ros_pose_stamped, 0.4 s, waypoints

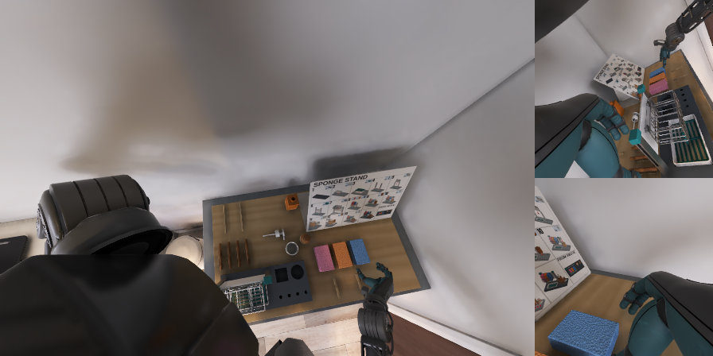R 477 -262 81, 32 43 -84, 87 -48 8, 67, tips 15 6 124, 24 88 125, 6 88 125, -10 40 66. L -78 74 270, 20 2 -98, -98 8 -20, 52, tips 15 -13 125, 23 -81 126, 7 -80 125, -10 -40 66. Base. Camera 197 45 887, 25 30 -92, 77 -64 0
right_pose: {position: {x: 0.4773, y: -0.2622, z: 0.0809}, orientation: {x: -0.822, y: -0.497, z: -0.259, w: 0.106}}
right_gripper: {position: 0.0670}
right_thumb: {thumb_x: 0.0149, thumb_y: 0.0055, thumb_z: 0.1241}
right_index: {index_x: 0.0238, index_y: 0.0875, index_z: 0.1253}
right_middle: {middle_x: 0.0059, middle_y: 0.0876, middle_z: 0.1249}
right_ring: {ring_x: -0.0104, ring_y: 0.0400, ring_z: 0.0656}
left_pose: {position: {x: -0.0779, y: 0.0739, z: 0.2704}, orientation: {x: -0.674, y: 0.732, z: -0.062, w: 0.080}}
left_gripper: {position: 0.0520}
left_thumb: {thumb_x: 0.0148, thumb_y: -0.0134, thumb_z: 0.1246}
left_index: {index_x: 0.0234, index_y: -0.0805, index_z: 0.1256}
left_middle: {middle_x: 0.0066, middle_y: -0.0803, middle_z: 0.1250}
left_ring: {ring_x: -0.0098, ring_y: -0.0402, ring_z: 0.0660}
base: {forward: 0.0000, left: 0.0000, turn_left: 0.000}

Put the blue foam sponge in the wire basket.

right_pose: {position: {x: 0.4779, y: -0.2668, z: 0.0765}, orientation: {x: -0.834, y: -0.477, z: -0.243, w: 0.137}}
right_gripper: {position: 0.0669}
right_thumb: {thumb_x: 0.0150, thumb_y: 0.0055, thumb_z: 0.1239}
right_index: {index_x: 0.0237, index_y: 0.0874, index_z: 0.1251}
right_middle: {middle_x: 0.0058, middle_y: 0.0874, middle_z: 0.1247}
right_ring: {ring_x: -0.0104, ring_y: 0.0399, ring_z: 0.0657}
left_pose: {position: {x: -0.0781, y: 0.0739, z: 0.2705}, orientation: {x: -0.674, y: 0.732, z: -0.062, w: 0.080}}
left_gripper: {position: 0.0523}
left_middle: {middle_x: 0.0065, middle_y: -0.0796, middle_z: 0.1247}
left_ring: {ring_x: -0.0098, ring_y: -0.0402, ring_z: 0.0658}
base: {forward: -0.0002, left: 0.0001, turn_left: 0.000}
